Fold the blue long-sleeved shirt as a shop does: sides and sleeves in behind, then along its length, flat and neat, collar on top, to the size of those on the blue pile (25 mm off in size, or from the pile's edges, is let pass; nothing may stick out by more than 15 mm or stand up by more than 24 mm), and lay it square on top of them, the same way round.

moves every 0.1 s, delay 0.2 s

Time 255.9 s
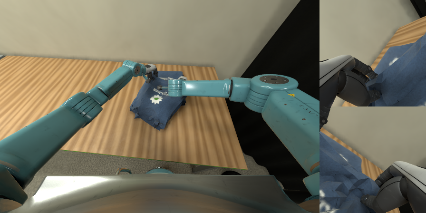C555 R534619370513596525542472586007t522537623i517561626m504558624e580557306 L491619395513596523452527417005t511461623i527444625m504438626e438573301 E500555

R505500518501491500500 L497500504500492500500
R505500518500492500500 L497500504501491500500t508471487
R504500517500492500500 L498500503501491500500
R503499517501492500500 L498501503501492500500
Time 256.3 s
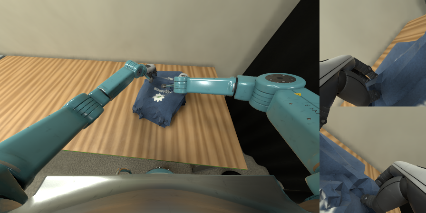C555 R535619376510596526532472590007t523537623i517561626m504558624e583556305 L490619397511596525461527412005t511461623i527444625m504438626e439574301 E500555

R503500518501492500500 L497501503500492500500
R503500518501492500500 L497501504500492500500
R502500518501491500500e500495502 L497500504501492500500
R502500518501491500500 L498500503501491500500
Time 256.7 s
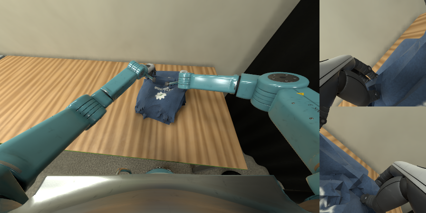C555 R536619384506596527520472594007t523537623i517561626m504557624e584556305 L489619398508596527473528408005t510461623i527445625m504438626e442575300 E500555

R502500519501492500500 L498501503501491500500t509471486
R502500519501492500500 L498501504501492500500
R501500518501492500500 L498501503500492500500
R500500517500492500500 L498500503500492500500
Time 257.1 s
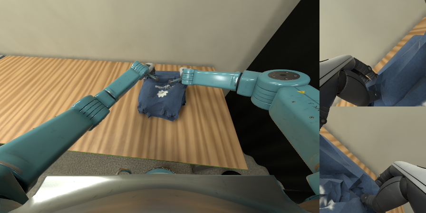C555 R537619392503596529508471595006t524538623i517561626m504557624e582554306 L488619400505596529485529405004t509461623i527445625m504438626e445575300 E500555

R501500515500494500500 L498500503501493500500
R500499513501495500500 L499501502501495500500
R500500510501496500500 L500501501500496500500
R501500507501497500500 L499500501
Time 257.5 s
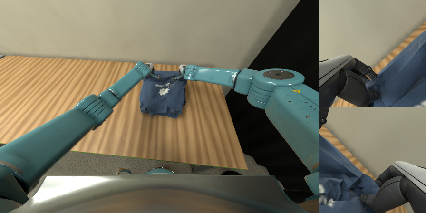C555 R537619397500596528500472596006t524538623i517560626m504557624e580554306 L487619401502596529494530405004t509461623i527445625m504438626e447575300 E500555

R501500504 L499500501500499501500
hold
hold
Ri502475489
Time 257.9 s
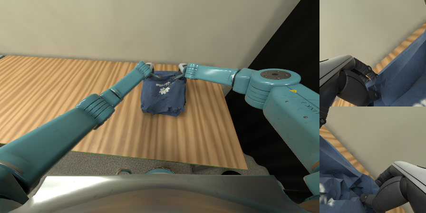C555 R536619399499596529496471596006t525538623i517560626m504557624e579554307 L487619401501596529497529404004t509461623i527445625m504438626e449574301 E500555

hold
Rt495529486
Rt493530486i496475489
L500500499
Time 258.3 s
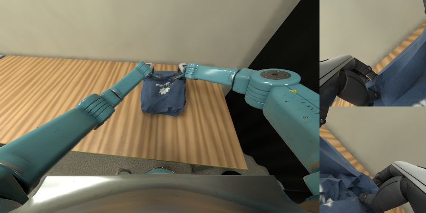C555 R537619399499596529496471596006t527537623i524560626m505556624e579554307 L487619401501596529497529404004t509461623i527445625m504437626e449574301 E500555

hold
Rm500494497
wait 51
B503502499
B514505495
L499501501 B529510491
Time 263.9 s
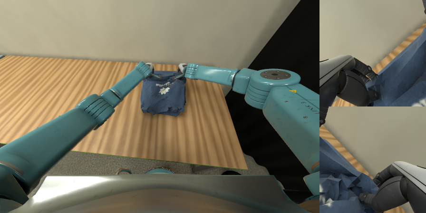C555 R536619399499596529496471596006t527537623i523560626m504555623e578554307 L487619401501596529497529404004t509461623i527445625m504437626e448574300 E500555

B538513489
B537513489
B527509492
hold
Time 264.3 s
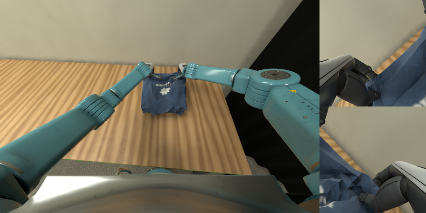C555 R536619399499596529496471596006t527537623i523560626m504555623e578554307 L487619401501596529497529404004t509461623i527445625m504437626e448574300 E500555

hold
hold
hold
hold
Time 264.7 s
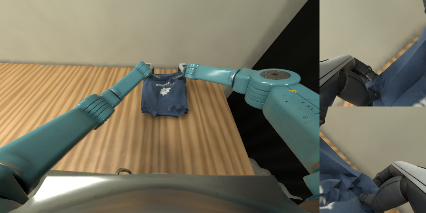C555 R536619399499596529496471596006t527537623i523560626m504555623e578554307 L486619401501596529497529404004t509461623i527445625m504437626e448574300 E500555

hold
Ri497474489
hold
hold
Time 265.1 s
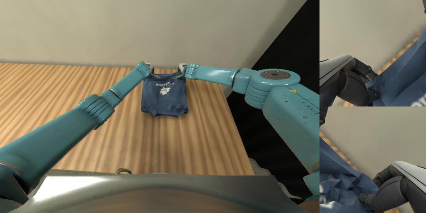C555 R537619399499596529496471596006t527537623i523560626m504555623e578554307 L486619401501596529497529404004t509461623i527445625m504437626e448574300 E500555

Rt494531486
Rm500494497
R500501501 L501501501
R499503502i499473488 L501503502
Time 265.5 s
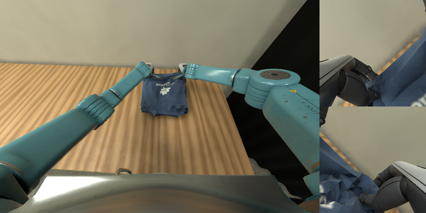C555 R536619400499596529496471595005t526538624i520560627m504555623e578554307 L486619401501596529497529404004t509461623i527445625m504437626e448574300 E500555

R499505503499501500500m501493497 L502505503499500500500e504492504
R499505503 L502505504e506489505
R499505503499501500500t494531485 L501505505499500500500e508489505
R499506503499500500500 L502506504e510489504
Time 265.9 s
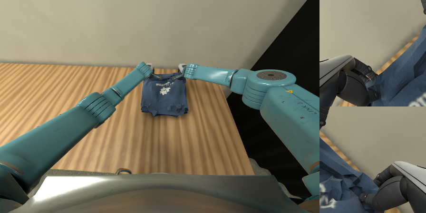C555 R536620400499596529497471596005t526537624i521560627m504555624e577555307 L487621402500596528497528404004t509461623i527445625m504437626e450573301 E500555

R499506503498500500500 L502506504499500499500
R498506503 L502505504
R498506503 L502506503499501500500
R499505503 L501504503
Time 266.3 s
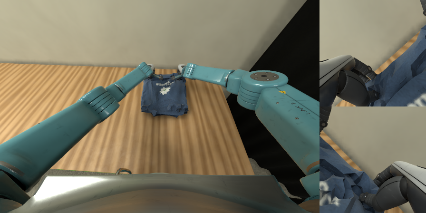C555 R536622402499596527497473596005t526537624i521560627m504555624e573556307 L488623403501596527497527404004t509461623i527445625m504437626e454568303 E500555

L501502502499500500500
L500501501
R499503500
hold
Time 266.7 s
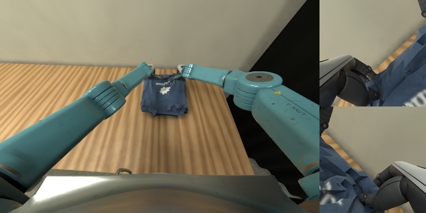C555 R535623402499596526497474596005t526537624i521560627m504555624e571557308 L488624404501597526496526403004t509461623i527445625m504437626e461563304 E500555

hold
hold
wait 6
R500502501 L500500502502500500500
R500501502502500500500t492522490i499481492m500499498 L500499502503500500500t508480492i493512495m500509496
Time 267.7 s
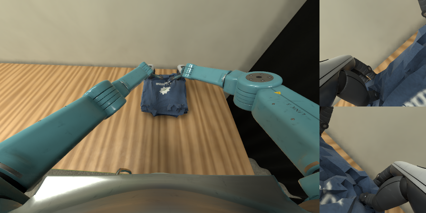C555 R535623402499596526497474596005t526537624i521560627m504555624e571557308 L488624404501597526496526403004t509461623i527445625m504437626e461563304 E500555

R499501503503500500500t490501498i500498497m500510501 L499500502504500500500t507501499i495497499m500498498
R500500503503500500500t489485500i500512498m500515501 L500500502504500500500t507517501i496483500m500490499e488506500
R500499503503500500500t490482501i500513499m500516502 L500499502504500500500t507520502i498482500m500489500e490503501
R501499502504501500500t492482501i500512500m500513501 L500499501503500500500t504519501i498483500m500490500
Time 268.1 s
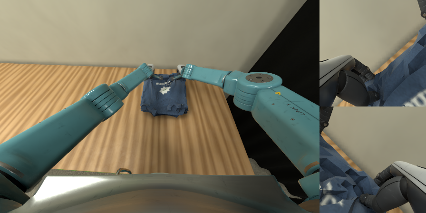C555 R535623403499596529497471596012t523535624i521563626m504562624e571557307 L488624405501595530497530405010t511463623i522441625m504435625e458566303 E500555

R501499501504500500500t494486500i500507500m500505500 L500498501503500500500t502514500i499494500m500496500
R501499501503500500500t495489500i500501500 L501499501504500500500t501510500i500499500m500499500
R501500502503500500500i500498500 L500499501504500500500i501502500m500501500
R501500502503500500500t497494500m500499500 L500500501504500500500t500503500e493501501
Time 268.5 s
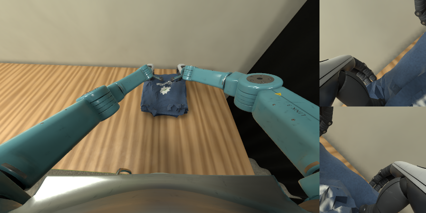C555 R535622404499594533498467594043t515519624i521577625m504575625e572558307 L488623406501594535497535406044t516483624i521424625m504425625e455567303 E500555

R501500501503500500500t498496500 L500499501503500500500t500501500i500501500e494499501
R501500501503500500500t498498500 L501499501503500499500t499500500e496500501
R501499502503500500500t499499500 L500499502504500499500t499499500e497501500
R501499502503500500500t499500500 L499499502504500500500t499498501e497500500
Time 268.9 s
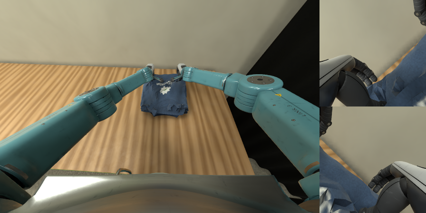C555 R535621405499593537498463593045t514515624i521574625m504574625e572559307 L488622406501592539497539408046t516486624i521425625m504425625e452568304 E500555

R501499502503500500500t499501500 L500498502504500500500t500497501
R501499502503500500500t500502500 L500498501503500500500t500496500
Rt500503500 L500500501502500500500
Rt500503500 Lt499497500
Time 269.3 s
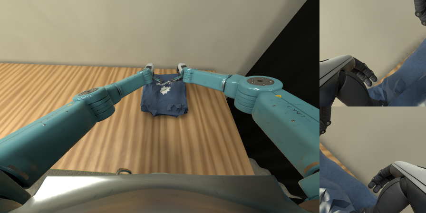C555 R535621406499591541498459591044t514515624i521574625m504574625e573560306 L488621407502589545497545411043t516484625i521426625m504425625e451568304 E500555

Rt500503500 L501500500t499498500
Rt500503500 Lt499498500
Rt500503500
Rt501503500
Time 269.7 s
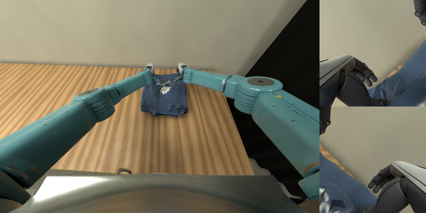C555 R536620406499591542498458591042t514518624i521574625m504574625e573560306 L488621407501589546497546411040t515481625i521426625m504425625e451568303 E500555

Lt500499500
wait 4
Lt501500500
hold
R500499501 L500499500t500501500
R500494500t500500501 L500494500
R500487500500499500500 L499488500499501500500
R501481499 L498481499
R502478497500499500500 L497478497499502500500
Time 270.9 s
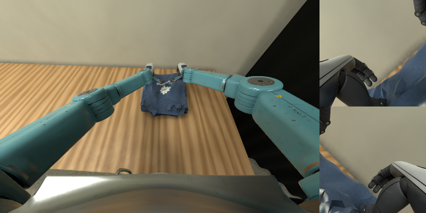C555 R535619406499591542498458591040t515520625i521574625m504574625e575559306 L488620407502589546497546411040t515481624i521426625m504425625e448568304 E500555

R502480494499498500500t500500499e516483501 L496480495499503500500e476491504
R504483492499496499500 L494484492498504500500e473492503
R508487487499495500500 L489487489498506500500
R513491482499495500500 L485490484498507500500
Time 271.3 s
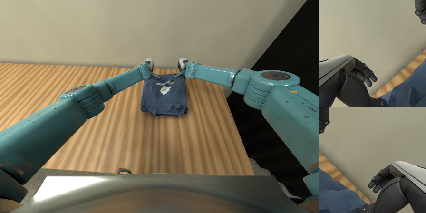C555 R536611404498591542496458591039t515520625i521574625m504574625e579554307 L487612406503590544494544411040t515481624i521426625m504425625e441566305 E500555

R517492477499494500500 L481491479498507500500
R520493472498494500500 L477493475498507501500
R522494469498494500500 L474494473498507501500
R523495467499494500500e538491478 L474496471497507500500
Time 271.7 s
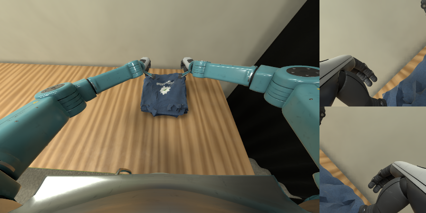C555 R541606397496591540489459591040t515520624i521574625m504574625e592550303 L482607399506591542486542410040t515481624i521426625m504425625e425564304 E500555

R523497466499494500500e536490476 L474497470497507500500
R523498466499494500500 L475497470498507500500
R521499467498494500500 L477499471498507500500
R519499468498494500500 L479500472498507500500
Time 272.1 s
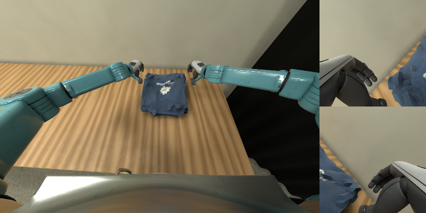C555 R550604383493592539481461590040t515520624i521574625m504574625e608546294 L471605387509592538477539411040t515481624i521426625m504425625e407563297 E500555

R516500469499494500500 L481501473498507500500e471489481
R515502470499494500500 L482501473499507500500
R515503470499495500500 L482500473499507500500
R514502470499495499500 L483501472499507500500
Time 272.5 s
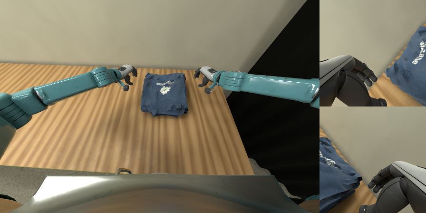C555 R558604370489592537473462588040t515520624i521574625m504574625e620544283 L462605374513593535468537413040t515481624i521426625m504425625e393560289 E500555

R513502470499494499500 L483502472499507501500
R513503470499494500500 L484503472499507501500
R513504469499494500500 L484503472499507500500
R512505469499495500500 L485503471499506500500
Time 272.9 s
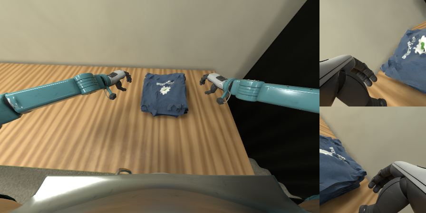C555 R564604357487593535466463586040t515520624i521574625m504574625e628543272 L455605363516593533459537417040t515481624i521426625m504425625e383556279 E500555

R511505468499495500500 L485504471499506500500
R511506468498494500500 L485505471499507500500
R511507469499494500500 L486506472499507500500
R509507472499495500500 L488506473499506501500
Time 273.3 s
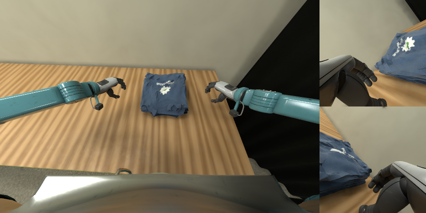C555 R569606343485593533459464584040t515520624i521574625m504574625e633542259 L448606350518593531451536421040t515481624i521426625m504425625e375552269 E500555

R507507475499496499500 L491505477499505501500
R506506480499497499500 L492505481499504500500
R504505485499498500500 L494504486499503500500
R502503491 L496503491499502500500
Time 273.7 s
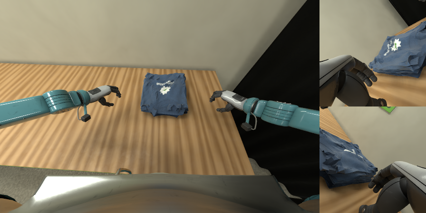C555 R573609331483594531453465581040t515520624i521574625m504574625e636541248 L443609339520594528444535425040t515481624i521426625m504425625e371548260 E500555

R501502496500499500500 L499501496
hold
hold
hold
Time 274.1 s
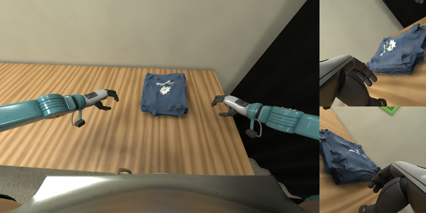C555 R574610327482594530451465580040t515520624i521574625m504574625e637541245 L441610335521594527442534426040t515481624i521426625m504425625e369547256 E500555

Rt502500500i500502500
Rt524512499i501512501m500509502
Rt546533489i503540493m500526503
Rt548553472i504556480m500559491
Rt525562458i504550474m500561481
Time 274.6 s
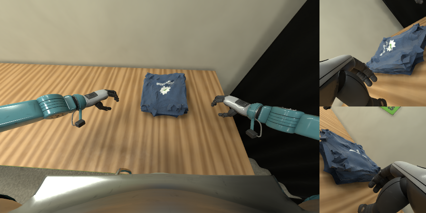C555 R574610327482594530451465580041t522522625i521579626m504577626e637541245 L441610334521594527442534426040t515481624i521426625m504425625e369547256 E500555

Rt494555459i502525483m500540481
Rt489531475i501508492
Rt487514491i501503496m500510490
Rt493505498i501504495
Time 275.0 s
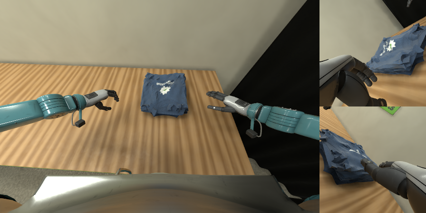C555 R574610327482594530451465580036t569590583i526639603m504643612e637541245 L441610335521594527442534426040t515481624i521426625m504425625e369547256 E500555

Rt495502501 Lt502499500i500498500
Ri500502498 Lt524487499i501488501m500491502
Lt546467488i503460493m500474503
Lt548447471i505444480m500441491
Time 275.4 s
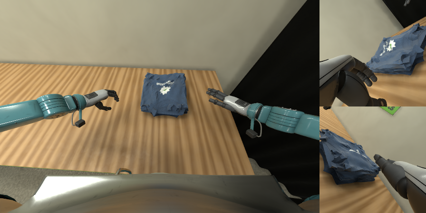C555 R574610327482594530451465580029t556604574i527643598m504653602e637541245 L441610335521594527442534426040t515481624i521425625m504425625e369547256 E500555

Lt525438458i504451474m500440481
Rt501500499 Lt493445460i502474482
Lt484467475i501489490m501485489
Rt500500499 Lt488487492i501495494m501490491
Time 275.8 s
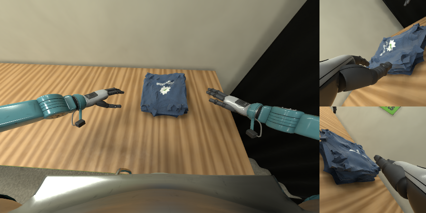C555 R574610327482594530451465580029t555604575i527643597m504653602e637541245 L441610335521594527442534426045t572429598i525369609m504368620e369547256 E500555

Lt494497500m500492493
R499500501 L501500501m500495494
R497500504500501500500 L504500504500499500500
R495500507499502500500t500500501 L507501508500498500500t499499499
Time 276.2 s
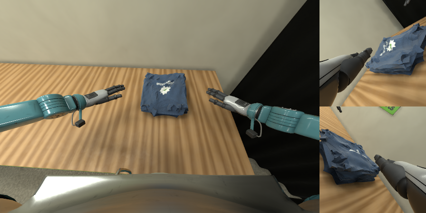C555 R574610327482594530451465580029t555604574i527643597m504653602e637541245 L441610335521594527442534426029t557397575i527357597m504348604e369547256 E500555

R493501511499503500500 L511502511500497500500m500501500
R490501514499503500500 L514503514499495500500t501500499m500501500
R488501517499504500500e495501524 L517503518499494501500m500496495e511512522
R486501520499506499500t501500500 L519504521499493501500e514513525
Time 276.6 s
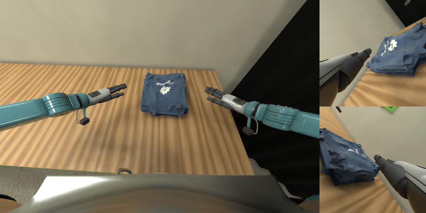C555 R572610329483594529453466581030t556604574i527643597m504653602e636542248 L444610337520594527443534425027t556396575i527357596m504350607e371549260 E500555

R484502523499507499500 L522505523499492501500t499500500
R483503524499507500500t499500500 L523506524499492501500t499500500
R483503525499507500500t497501500 L523505524500492500500m500501500
R483503524499507499500 L522505523500491500500
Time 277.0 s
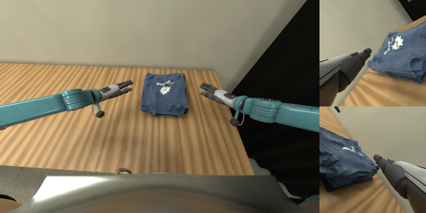C555 R566611338486595529459468586030t557603575i527643597m504653602e633543260 L452612346517595527451532419028t556396574i527357596m504349606e377555270 E500555

R483503524499507499500t499501500 L521505523499491501500m500496495
R484503524499506499500t501500500 L520505523499492501500m500494493
R484504524499506500500 L519505523500492501500
R484504524499506500500t501500500e480504527 L519506522500493500500e525509520
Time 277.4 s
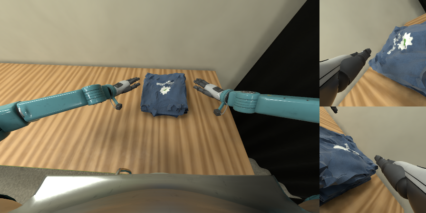C555 R559613348490595528468470590029t554604575i527643597m504653602e627546273 L461615356513595527461530413027t555396574i527357596m504352609e387562281 E500555

R483505524500505500500t502499500e479503526 L519506521500494500500m500501500
R482505525500505499500t499500500 L518506522500495500500
R482506525500505499500 L518507521500496500500m500501500
R482506524500504500500t499500500 L518507521500496500500m500495493
